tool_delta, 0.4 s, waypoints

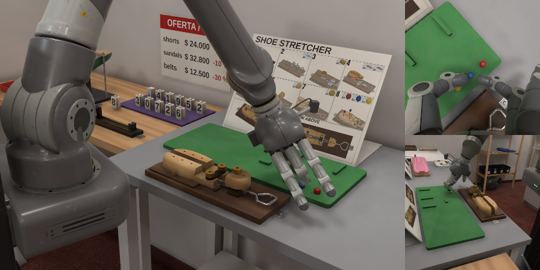R 228 505 964, 47 88 1, 9 -4 -99, 16, tips 0 -21 158, 30 124 158, 0 19 160, -30 124 157. Camera 547, 0 39 92, 100 -1 0

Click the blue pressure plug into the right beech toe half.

R492500522500501500494t500504500i500502499m500496500r500500500
